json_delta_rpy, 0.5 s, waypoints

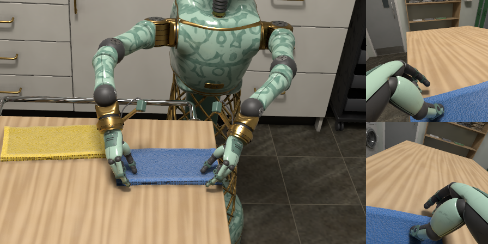R 607 -255 883, 19 46 -86, 96 -28 6, 24, tips 13 14 105, 13 65 105, 5 37 63. L 604 -71 882, 14 -66 -74, -99 -14 -6, 24, tips 13 -14 104, 13 -65 105, 5 -36 63. Camera 1692 -258 1869, -79 9 -60, 5 100 7

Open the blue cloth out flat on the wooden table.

{"right": {"position": {"x": -0.6, "y": -0.1, "z": -7.4}, "grip": 0.31, "thumb": {"thumb_x": -0.3, "thumb_y": -0.8, "thumb_z": -1.0}, "index": {"index_x": 0.1, "index_y": 0.0, "index_z": -0.4}, "middle": {"middle_x": 0.0, "middle_y": 0.0, "middle_z": -0.2}}, "left": {"position": {"x": -2.0, "y": 0.4, "z": -7.7}, "rotation": {"roll": 0.1, "pitch": 0.0, "yaw": -0.2}, "thumb": {"thumb_x": 0.1, "thumb_y": 0.4, "thumb_z": 0.6}, "index": {"index_x": 0.0, "index_y": -0.1, "index_z": 0.0}, "middle": {"middle_x": -0.8, "middle_y": 0.0, "middle_z": -0.5}}}
